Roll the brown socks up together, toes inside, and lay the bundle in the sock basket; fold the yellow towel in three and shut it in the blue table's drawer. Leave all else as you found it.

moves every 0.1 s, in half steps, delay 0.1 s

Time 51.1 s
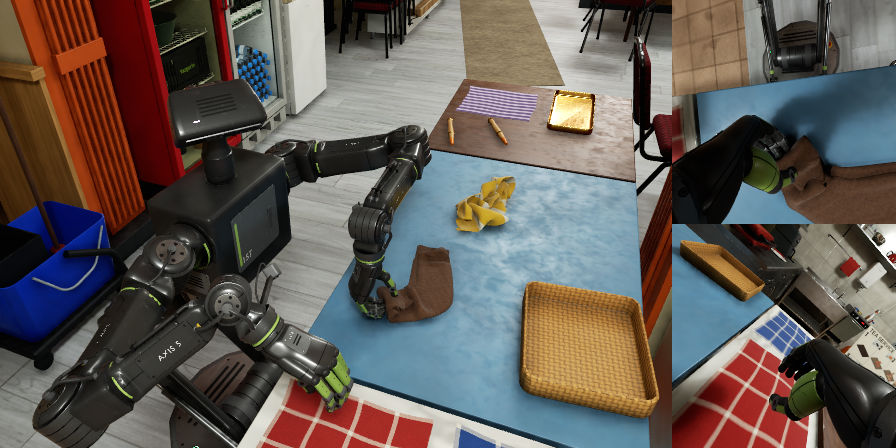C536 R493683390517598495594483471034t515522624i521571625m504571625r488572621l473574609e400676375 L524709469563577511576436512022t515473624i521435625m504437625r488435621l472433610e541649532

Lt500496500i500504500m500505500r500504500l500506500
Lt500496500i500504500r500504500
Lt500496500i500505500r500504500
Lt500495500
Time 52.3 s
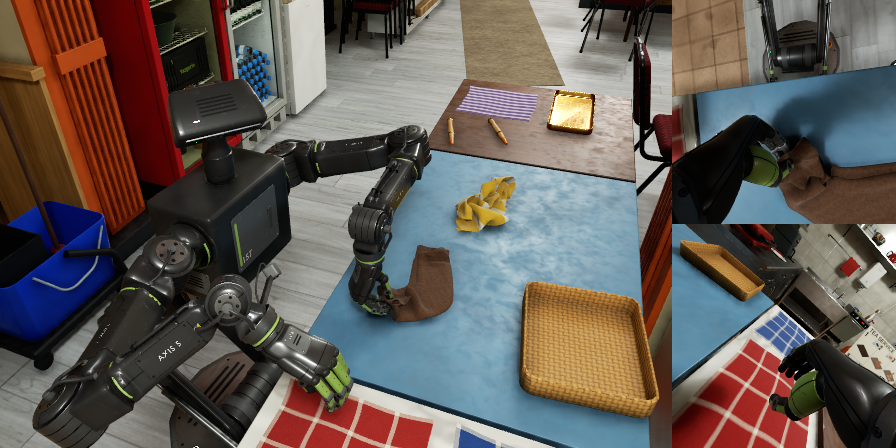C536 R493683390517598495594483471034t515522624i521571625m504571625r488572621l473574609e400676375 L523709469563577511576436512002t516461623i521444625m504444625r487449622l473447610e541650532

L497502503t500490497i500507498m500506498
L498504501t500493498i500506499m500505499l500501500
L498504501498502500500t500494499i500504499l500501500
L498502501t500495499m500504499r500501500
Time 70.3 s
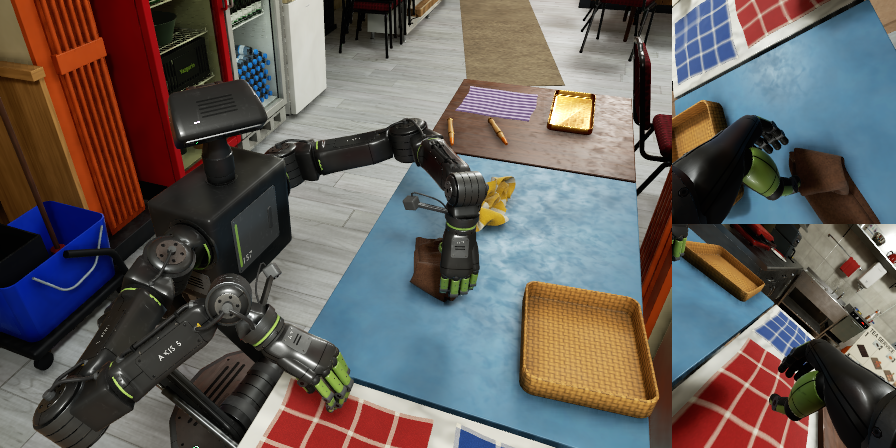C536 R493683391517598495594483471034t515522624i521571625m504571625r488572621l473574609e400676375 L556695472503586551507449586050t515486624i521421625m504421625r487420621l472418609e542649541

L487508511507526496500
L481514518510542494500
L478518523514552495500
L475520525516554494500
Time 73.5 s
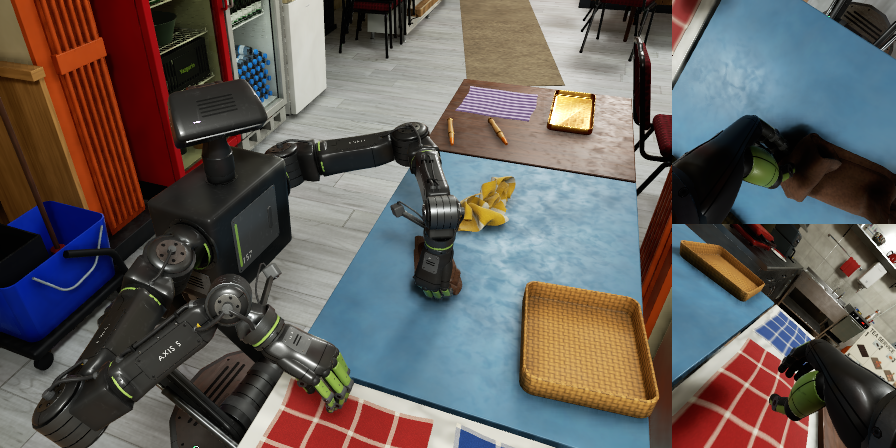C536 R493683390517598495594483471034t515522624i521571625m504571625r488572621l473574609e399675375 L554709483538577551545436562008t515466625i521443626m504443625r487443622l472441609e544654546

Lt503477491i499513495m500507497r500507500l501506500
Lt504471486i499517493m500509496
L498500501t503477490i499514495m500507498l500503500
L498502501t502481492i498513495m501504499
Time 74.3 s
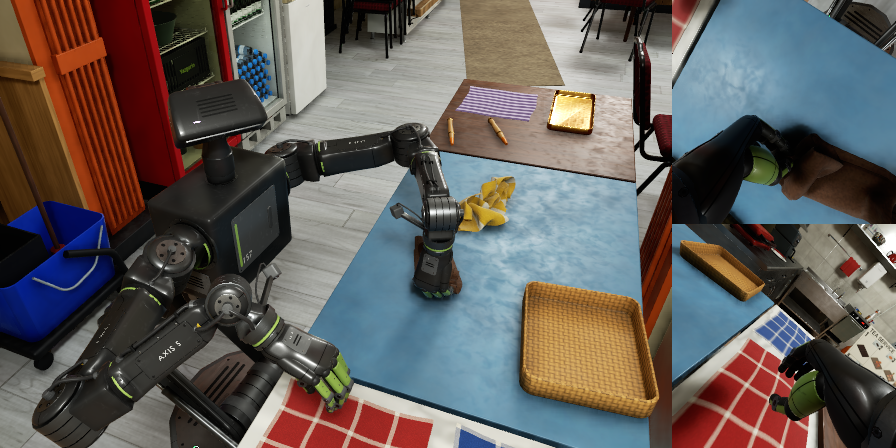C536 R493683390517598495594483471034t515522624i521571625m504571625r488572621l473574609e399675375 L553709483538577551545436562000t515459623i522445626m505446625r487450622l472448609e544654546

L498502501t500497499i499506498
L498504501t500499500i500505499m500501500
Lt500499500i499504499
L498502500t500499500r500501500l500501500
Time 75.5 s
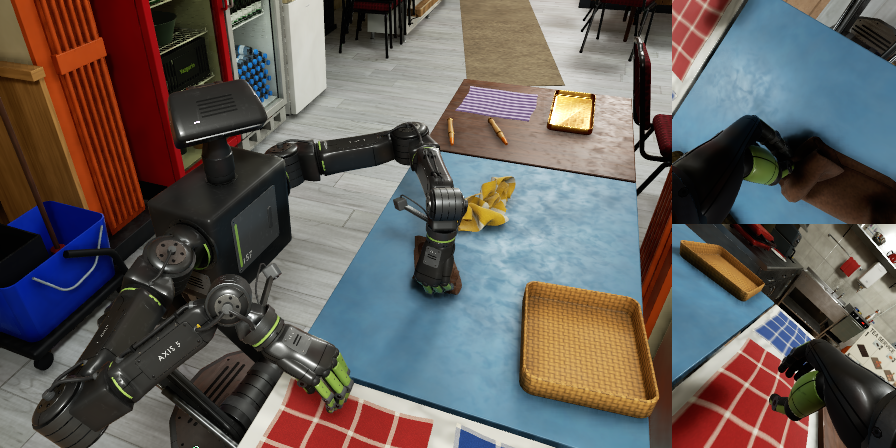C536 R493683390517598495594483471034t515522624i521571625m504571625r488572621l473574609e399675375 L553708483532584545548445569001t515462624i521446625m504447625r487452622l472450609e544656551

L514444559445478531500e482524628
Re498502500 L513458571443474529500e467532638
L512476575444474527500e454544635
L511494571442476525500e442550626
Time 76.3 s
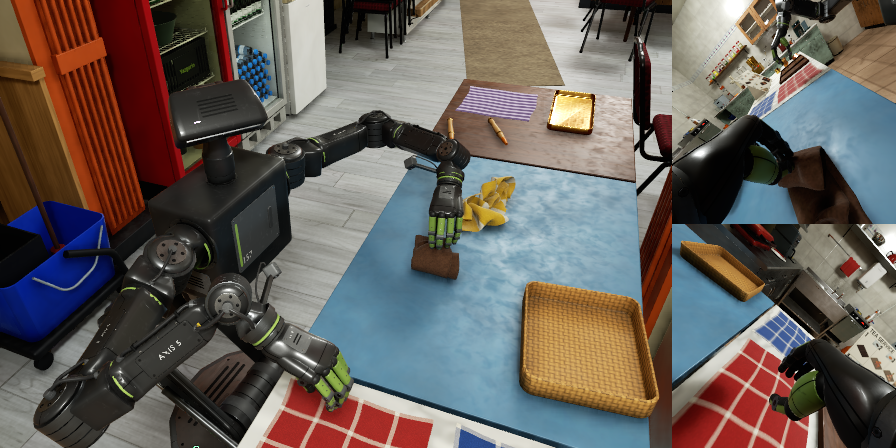C536 R493683391517598495594483471034t515522624i521571625m504571625r488572621l473574609e400676375 L556699506492592462522539589001t514462625i521447625m504447625r487452622l472450609e525671602

L504544532463486509500
L503532519476490504500
L500516508487496503500
hold
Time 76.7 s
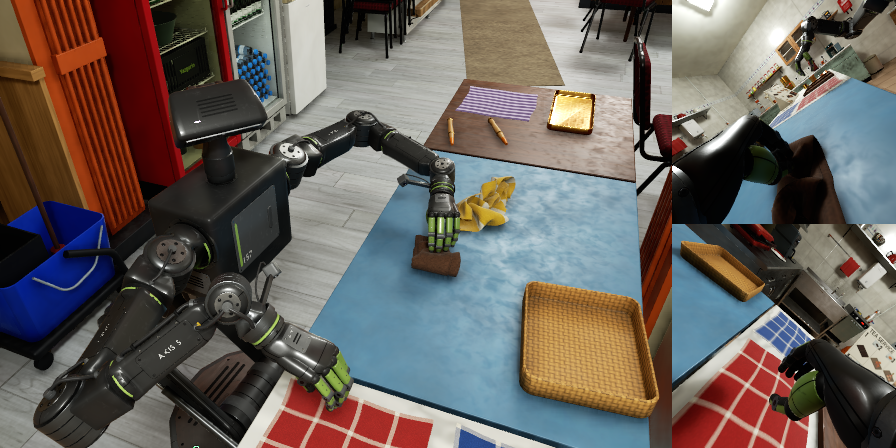C536 R493683391517598495594483471034t515522624i521571625m504571625r488572621l473574609e400676375 L557707511492579440511561578001t514462625i521447625m504447625r487452622l472450609e515674612

hold
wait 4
Lt501500499i500501500m500499500r500499500l500499500
Lt501507500i500492501m499491501r499490502l498491502
Lt500518500i500480501m500482501r499476502l498477502
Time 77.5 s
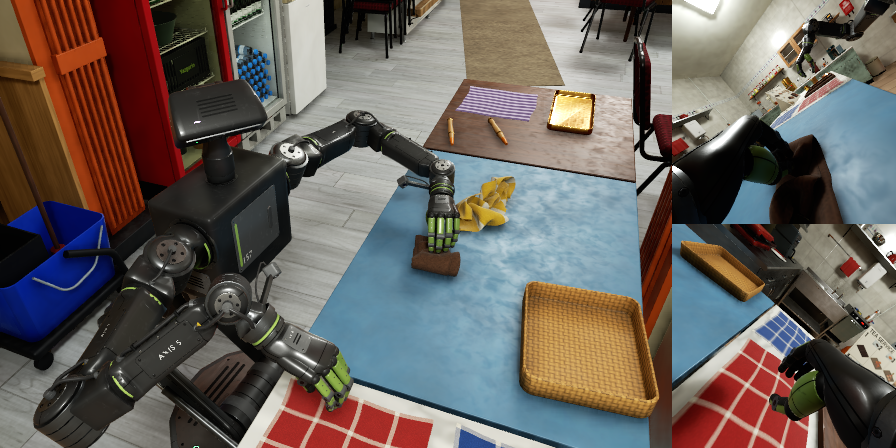C536 R493683391517598495594483471034t515522624i521571625m504571625r488572621l473574609e400676375 L557707511491579439511562578001t514462625i521447625m504447625r487452622l472450609e515674612

Lt500523500i500475500m500479500r498470500l500470500
Li500481499r501477499
Lm500489500r502489498l502489498
Lm500494500r502496499l501496499
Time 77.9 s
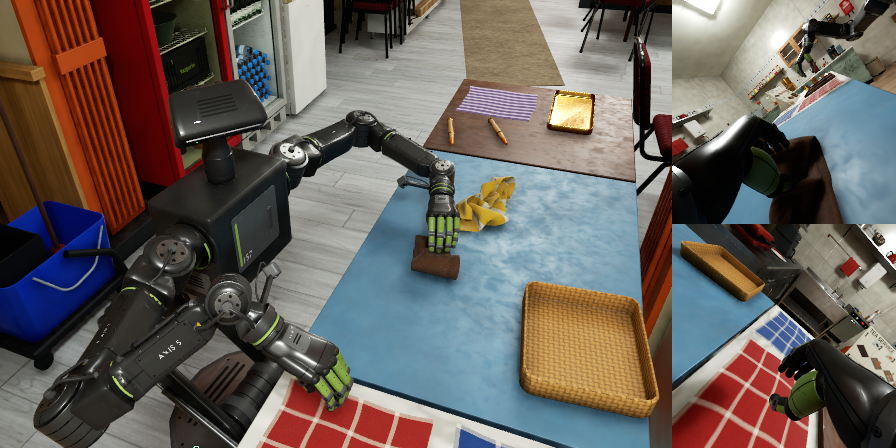C536 R493683391517598495594483471034t515522624i521571625m504571625r488572621l473574609e400676375 L557707511491579439511562578044t515483624i521423626m504426625r486423623l471422610e515674612

L500498500t500503500
hold
hold
L500498500
L500496500
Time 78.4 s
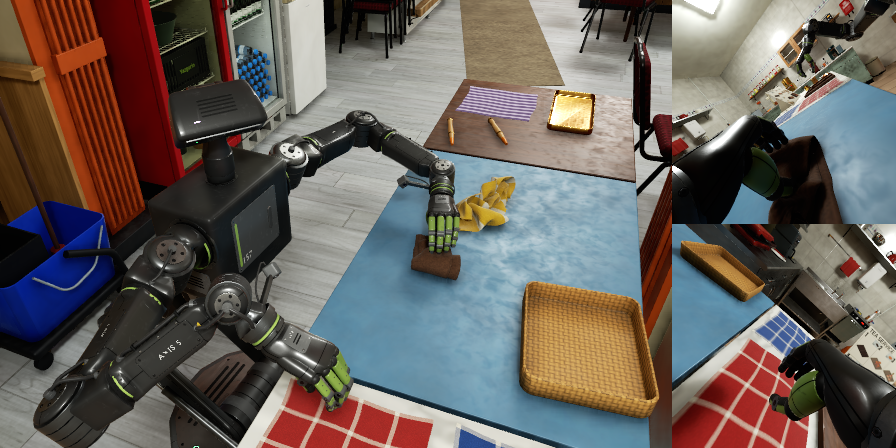C536 R493683391517598495594483471034t515522624i521571625m504571625r488572621l473574609e400676375 L557707511491579439511562578052t515486624i521420625m504420625r488419622l472418609e515674612

L500494502
L500494502
L500494500
L500494500t501500500
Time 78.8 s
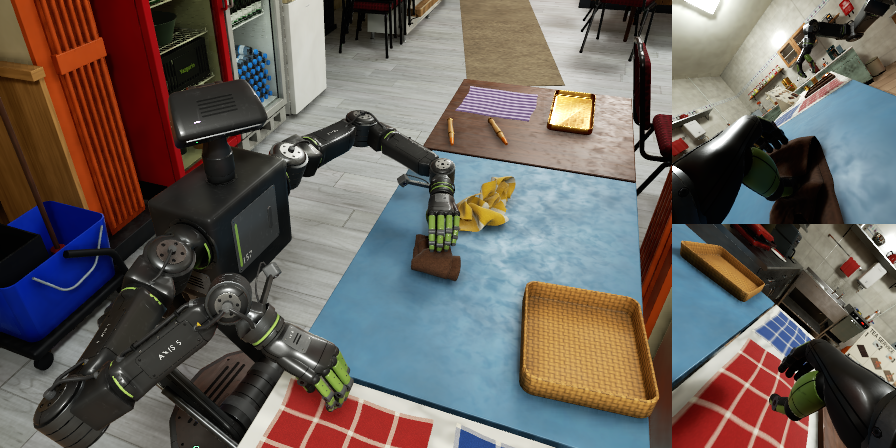C536 R493683391517598495594483471034t515522624i521571625m504571625r488572621l473574609e400676375 L557706512491579439511562578052t515487624i521420625m504420625r488419622l472418609e515674612

L500492502t500499500
L500490502502500499500
L501484504504500499500
L502474509509500498500
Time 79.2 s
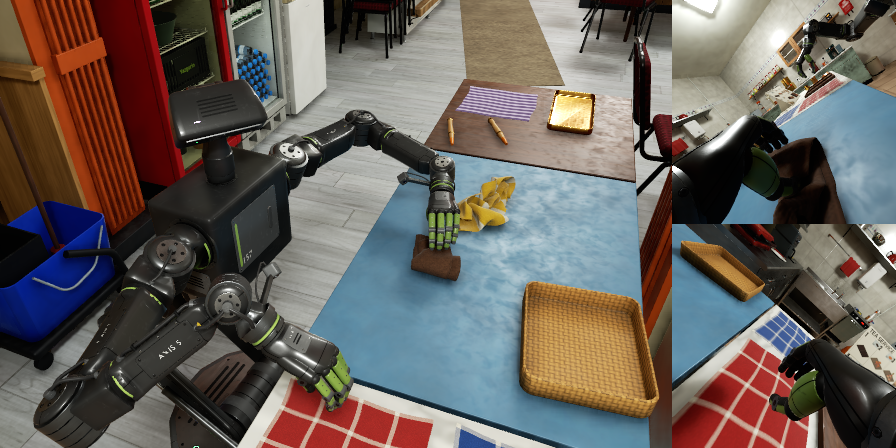C536 R493683391517598495594483471034t515522624i521571625m504571625r488572621l473574609e400676375 L557705512492579440511561579052t515487624i521420625m504420625r488419622l472418609e515674612

L501464511517502498500
L499456506532502496500
L497454495547502493500
L495458478562502491500
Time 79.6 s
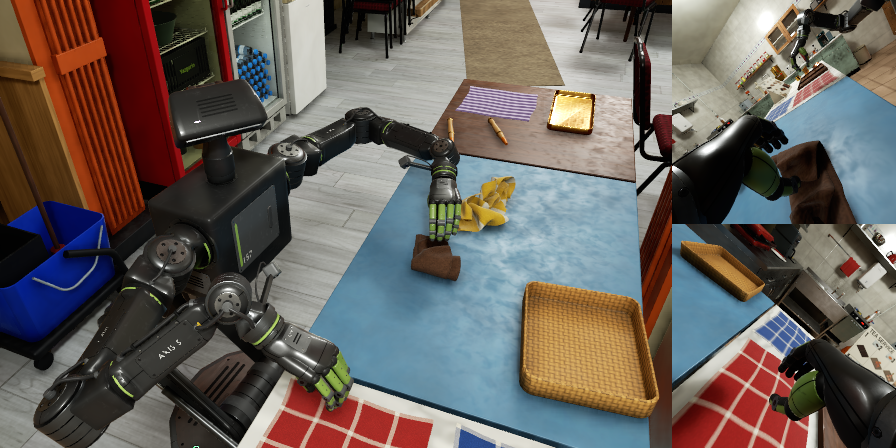C536 R493683391517598495594483471034t515522624i521571625m504571625r488572621l473574609e400676375 L557697514493589455514545588052t515486624i521420625m504420625r488419622l472418609e515672612

Re502500500 L496470460571500489500e576466420
L495486439575498488500
L492498426575498488500
L488508423573498487500
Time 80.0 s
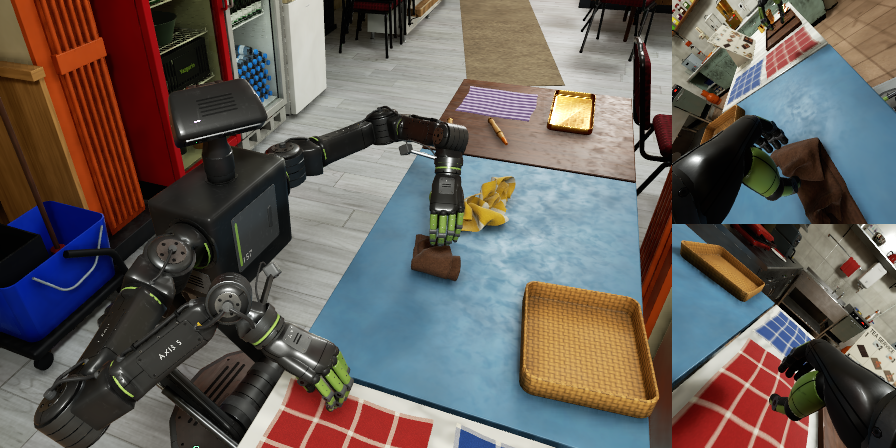C536 R493683391516598495594483471034t515522624i521571625m504571625r488572621l473574609e400676375 L556693506500600506516494599052t515486624i521420625m504420625r488419622l472418609e531665595

L489510429565498487500
L490508448548500491500
L493504469528500495500e512476427
L497502489513500497500e502482468
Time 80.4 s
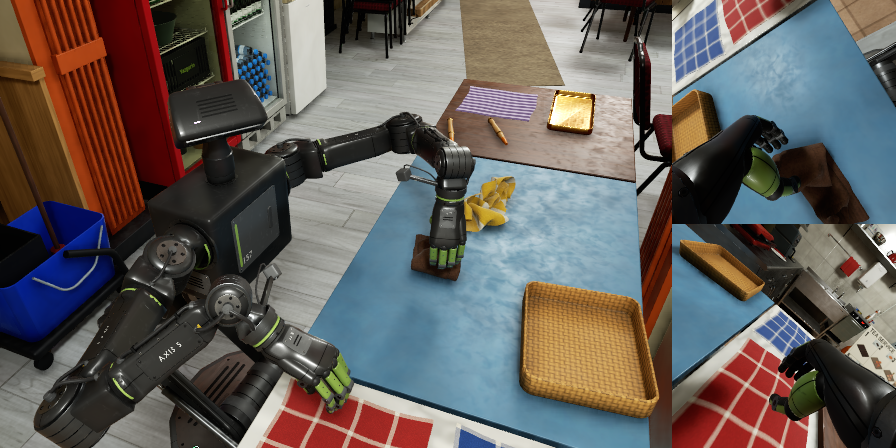C536 R493683390516599495594483471034t515522624i521571625m504571625r488572621l473574609e400676375 L554694494506588547513452587052t515486624i521420625m504420625r488419622l472418609e543656566

L498500500e500494492
hold
hold
L500508502504510499500t500501500i500499500m500499500r500499500l500498500
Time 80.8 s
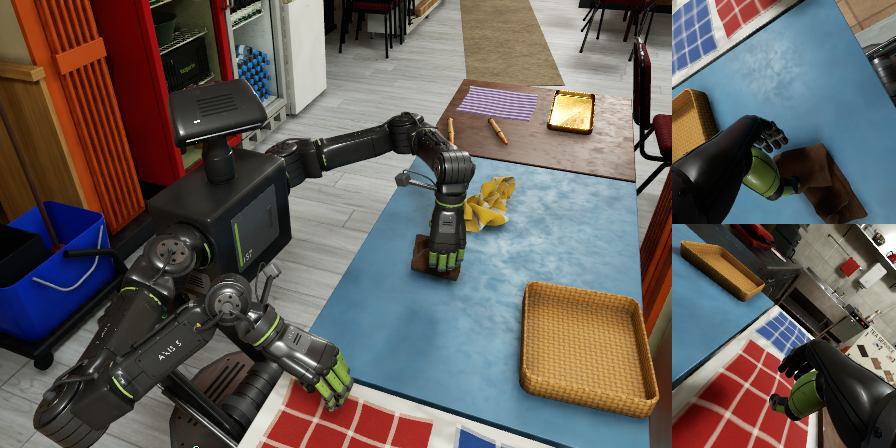C536 R493683391517598495594483471034t515522624i521571625m504571625r488572621l473574609e400676375 L554695493507586550513449585052t515486624i521420625m504420625r488419622l472418609e543654561

L499516504511522497500
L499526504518532494500
L499534504520536493500t500501500
L498542508514524495500
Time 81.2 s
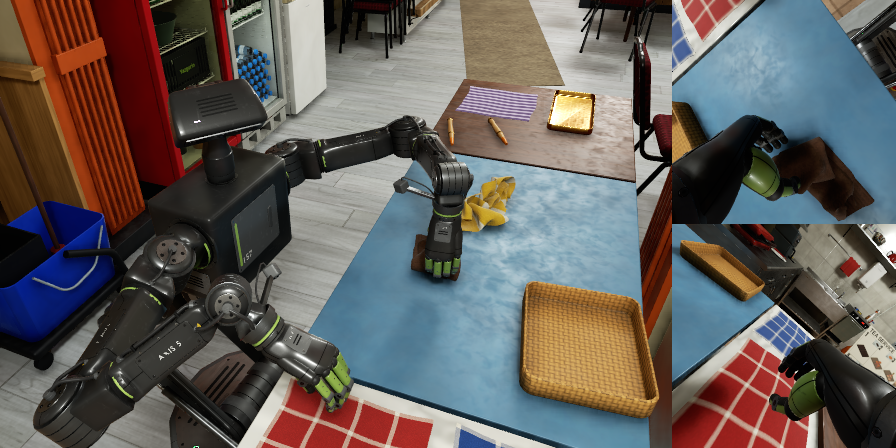C536 R493683391516598495594483471034t515522624i521571625m504571625r488572621l473574609e400676375 L555699494519580556525440576053t515487624i521419625m504419625r488419622l472416609e544655558

L501544513507512498500
L508534518
L509522523
L507510522
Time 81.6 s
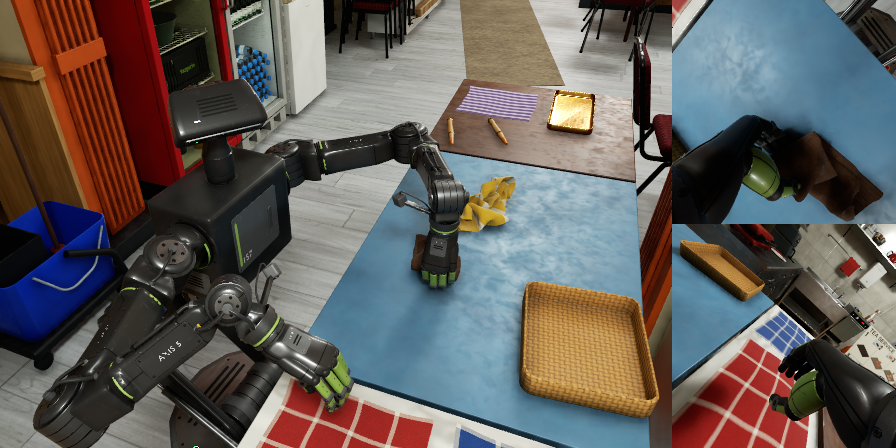C536 R493683390517598495594483471034t515522624i521571625m504571625r488572621l473574609e400676375 L556707496526577559531436571054t515488624i521419625m504419625r488419622l472416609e544659557

L505502520
L503500513
Li500499500
Lm500499500
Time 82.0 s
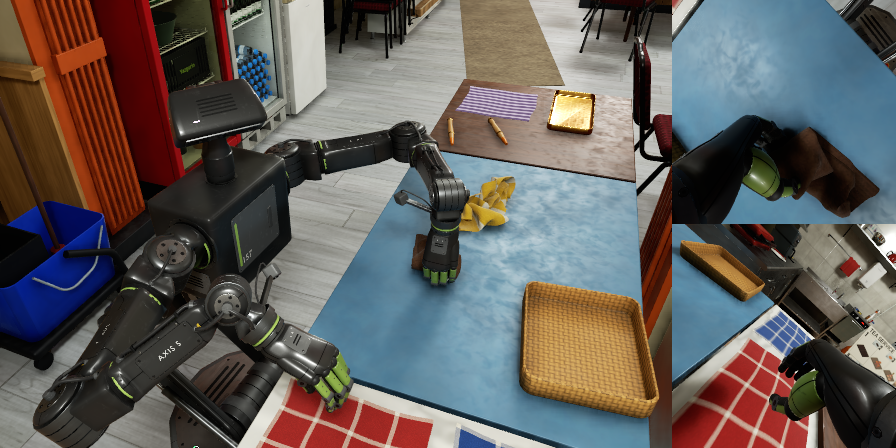C536 R493683390517598495594483471034t515522624i521571625m504571625r488572621l473574609e400676375 L557708499525577558531436571053t515488624i521419625m504419625r488419622l472416609e544660561

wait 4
Li500498500
Lt500495500i500505500m500505500r500505500l500504500
hold
L500500502t500495500m500505500r500505500l500504500
Lt500496500i500505500m500505500r500505500l500504500
Lt500496500i500505500m500505500r500505500l500504500
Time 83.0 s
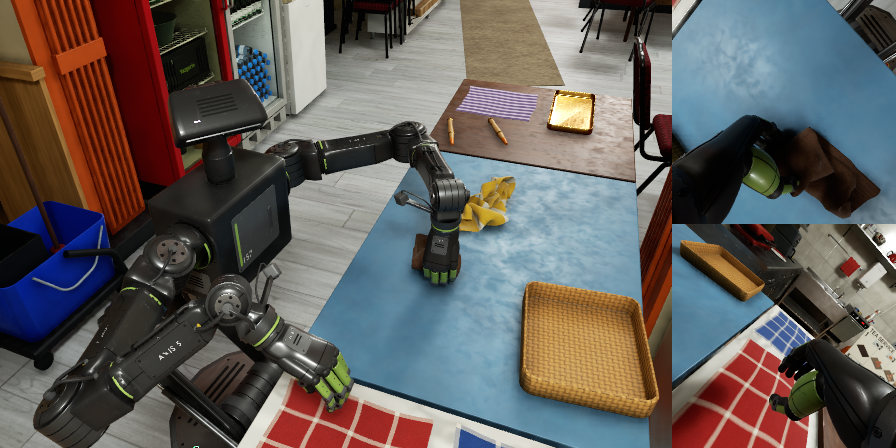C536 R493683391517598495594483471034t515522624i521571625m504571625r488572621l473574609e400676375 L557709499525577558531436571045t515483624i521424625m504424625r488423622l472420609e544660561

L500498502t500496500i500505500m500505500r500505500l501504500
Lt500496500i500505500m500505500r500505500l501504500
Lt500496500i500505500m500505500r500505500l500504500
Lt500496500i500505500m500505500r500505500l500504500
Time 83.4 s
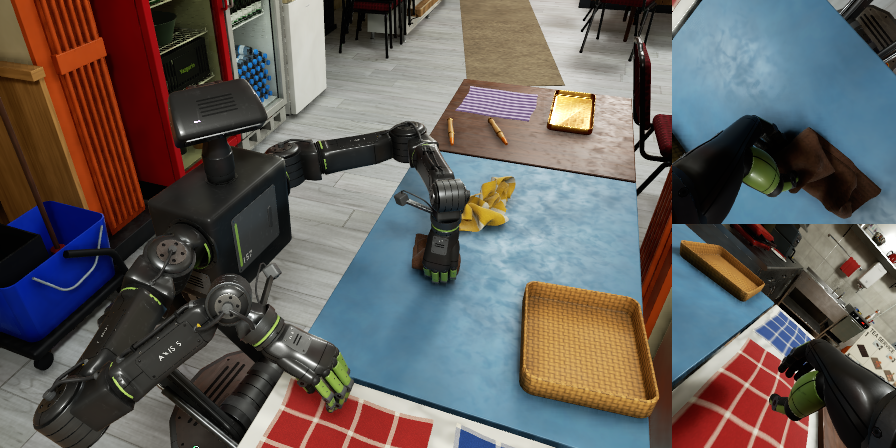C536 R493683391517598495594483471034t515522624i521571625m504571625r488572621l473574609e400676375 L557709499525577559531436571035t515479624i521429625m504430625r488429622l473425609e544660561

Lt500496500i500505500m500505500r500505500l500504500
Lt500496500i500505500m500505500r500505500l500505500
Lt500495500i500505500m500505500r500505500l500505500
Lt500495500i500505500m500505500r500505500l500505500
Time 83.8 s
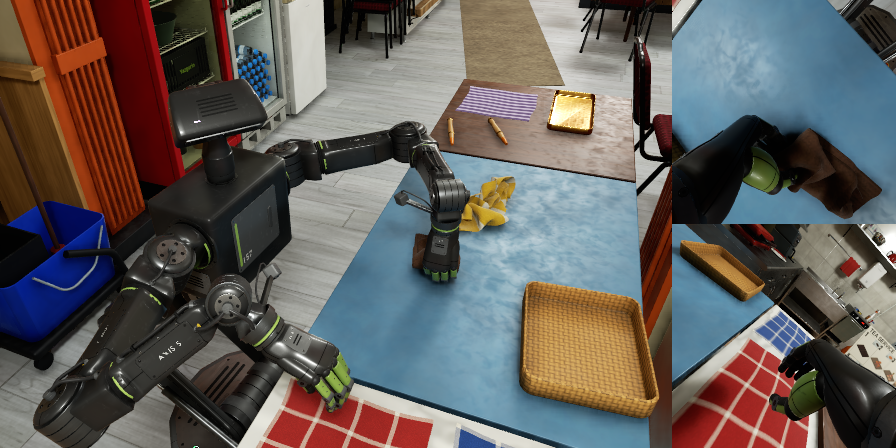C536 R493683391517598495594483471034t515522624i521571625m504571625r488572621l473574609e400676375 L557709499525577558531436571024t515475625i521436626m504436625r488436622l472431609e544660561

Lt500495500i500506500m500505500r500505500l500505500
Lt500494500i500506500m500505500r500505500l500506500
Lt500494500l500506500
Lt500493499
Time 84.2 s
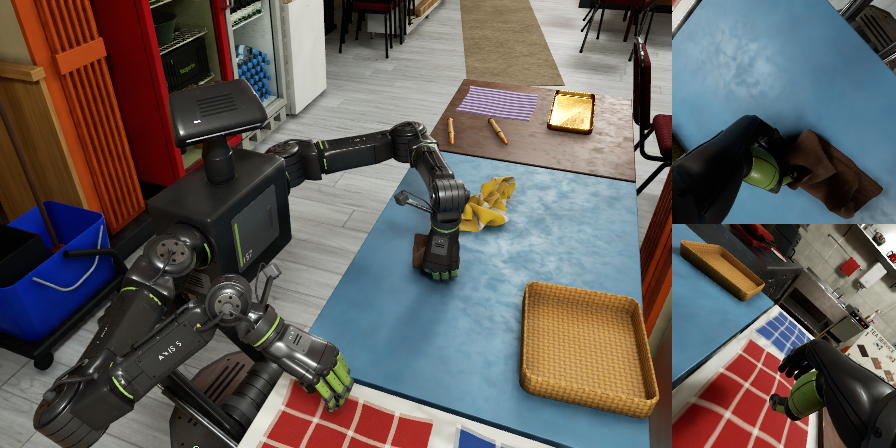C536 R493683391517598495594483471034t515522624i521571625m504571625r488572621l473574609e400676375 L557708499525577558531436571015t515471625i521441626m504441626r488442622l472438609e544660561

Lt500492499i500504499m500502499r500502500l500504500
Lt502479493i499513496m500507497r500507500l500508500
Lt503467486i499520492m500510495
Lm501510495
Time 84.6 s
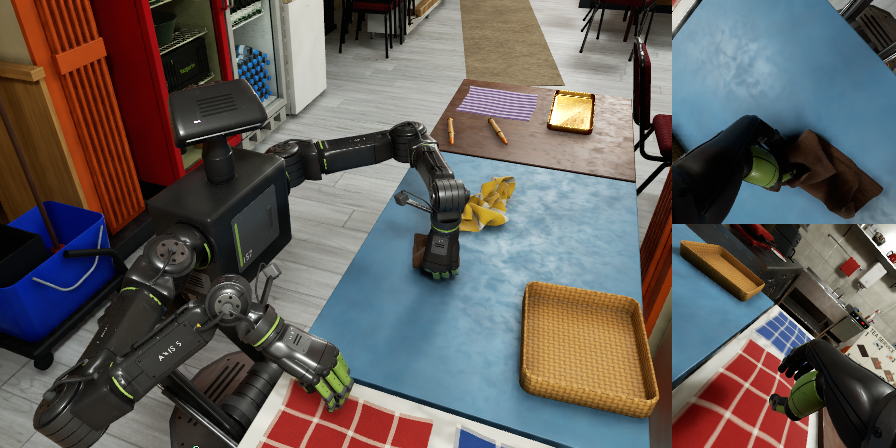C536 R493683390517598495594483471034t515522624i521571625m504571625r488572621l473574609e400676375 L557708499525577558531436571010t515467625i521442626m504443626r487446622l472445610e544660561

L498500501t502474489i499517493m501508496
L498502500t502477491i497515494m501507497r500503499
L498502500t501480493i497513495m500507498l500501500
L498502500t501483494i498511496m500506498
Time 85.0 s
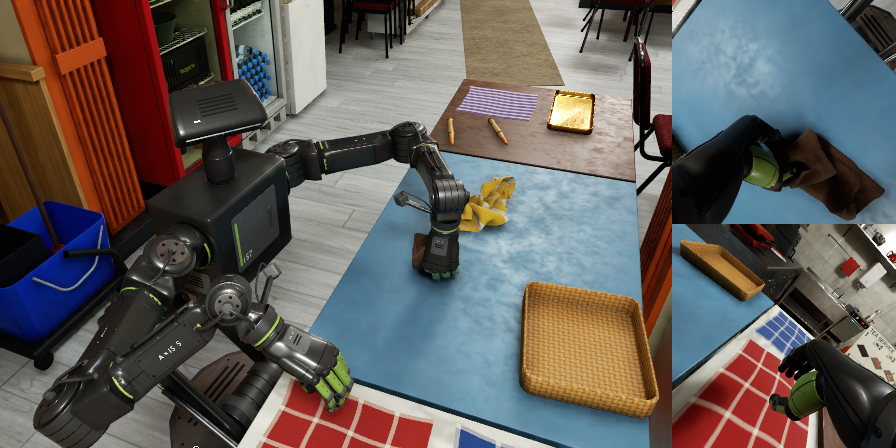C536 R493683391517598495594483471034t515522624i521571625m504571625r488572621l473574609e400676375 L557709499525577558531436571009t516467625i522442626m504444625r487448623l472448609e544660560

L498502500t500486496i499510497m500505498
L498504500t500488497i499509498r501503499
Lt500490498i499508498m500504499
L498502500t500491498i500507498m500503499l500501500
